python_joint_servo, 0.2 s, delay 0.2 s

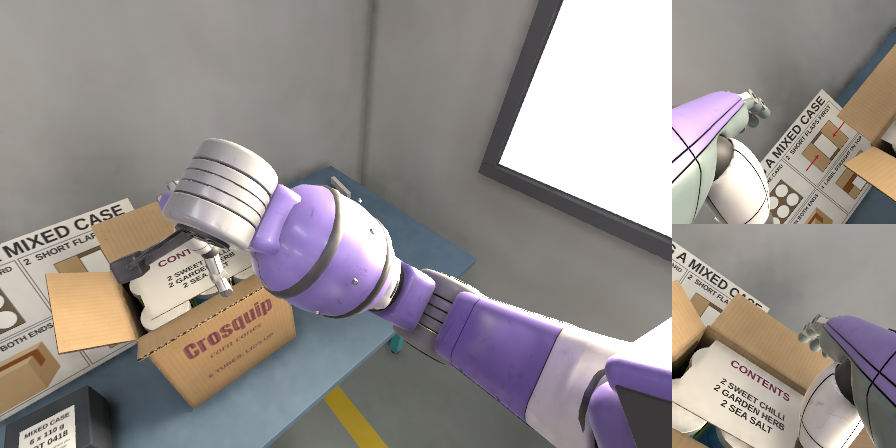R joints 60 13 -43 122 13 -101 39, 483 11 357, 20 5 -98, 95 24 21, 96, tips 15 -36 107, 21 130 107, 4 130 108, -13 130 106. L joints 131 67 -94 107 83 -72 34, 507 278 482, 0 0 -100, -99 13 0, 96, tips 15 36 106, 21 -129 107, 4 -130 108, -12 -131 105. Torso joints 492. Base. Head -25 42. Camera 128 -35 676, 67 -31 -67, -42 -91 0
right.servo_j([1.054, 0.220, -0.756, 2.122, 0.228, -1.761, 0.679])
right.gripper.move(0.096)
right.move_thumb(0.015, -0.036, 0.107)
right.move_index(0.021, 0.130, 0.107)
right.move_middle(0.004, 0.130, 0.108)
right.move_ring(-0.013, 0.130, 0.106)
left.servo_j([2.278, 1.174, -1.642, 1.871, 1.450, -1.265, 0.602])
left.gripper.move(0.096)
left.move_thumb(0.015, 0.036, 0.106)
left.move_index(0.021, -0.129, 0.107)
left.move_middle(0.004, -0.130, 0.108)
left.move_ring(-0.012, -0.131, 0.105)
torso.move(0.492)
base.move(0.000, 0.000, 0.000)
head.move(-0.435, 0.731)

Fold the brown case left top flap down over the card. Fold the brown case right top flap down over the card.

right.servo_j([1.031, 0.350, -0.558, 2.077, 0.469, -1.627, 0.541])
right.move_thumb(0.015, -0.022, 0.118)
right.move_index(0.021, 0.110, 0.122)
right.move_middle(0.004, 0.110, 0.124)
right.move_ring(-0.013, 0.109, 0.120)
left.servo_j([2.114, 1.228, -1.654, 1.886, 1.490, -1.044, 0.441])
left.move_thumb(0.015, 0.022, 0.117)
left.move_index(0.021, -0.111, 0.121)
left.move_middle(0.004, -0.111, 0.123)
left.move_ring(-0.012, -0.111, 0.119)
